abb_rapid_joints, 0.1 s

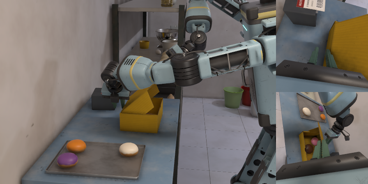R joints 138 -5 -128 116 30 -43 59, 436 124 224, 64 52 -57, 65 2 76, 4. L joints 88 22 -86 48 113 -66 -72, 620 129 77, 3 -56 -83, -100 -3 -1, 24. Torso joints 500. Base. Camera 276 1469 589, 18 -93 -31, -98 -19 0
T_ROB_R: MoveAbsJ [137.9,-4.5,-128.5,115.8,29.6,-43.4,58.7], vmax, fine, tool0;
T_ROB_R: g_MoveTo 3.8;
T_ROB_L: MoveAbsJ [87.6,22.4,-85.8,48.2,113.5,-65.9,-72.0], vmax, fine, tool0;
T_ROB_L: g_MoveTo 24.4;
Set_torso [499.7];
Set_base [0.0,0.0,0.0];

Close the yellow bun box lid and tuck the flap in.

T_ROB_R: MoveAbsJ [134.8,-6.2,-129.1,118.2,21.4,-54.9,60.7], vmax, fine, tool0;
T_ROB_R: g_MoveTo 6.9;
T_ROB_L: MoveAbsJ [87.6,22.7,-85.8,48.7,113.4,-65.8,-71.7], vmax, fine, tool0;
Set_base [0.1,-0.1,0.0];
